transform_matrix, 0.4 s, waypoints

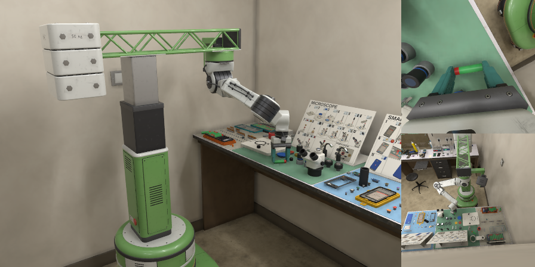R 581 -185 25, -1 0 -100, -90 44 1, 64. Base. Camera -643 -1448 671, 49 83 -28, 86 -51 -3
matrix: -0.441 -0.898 -0.008 0.581 -0.898 0.441 -0.002 -0.185 0.005 0.006 -1.000 0.025; gripper: 0.064
base: 0.000 0.000 0.000

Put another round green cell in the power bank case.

matrix: -0.441 -0.898 -0.007 0.591 -0.898 0.441 -0.002 -0.163 0.005 0.005 -1.000 0.067; gripper: 0.059
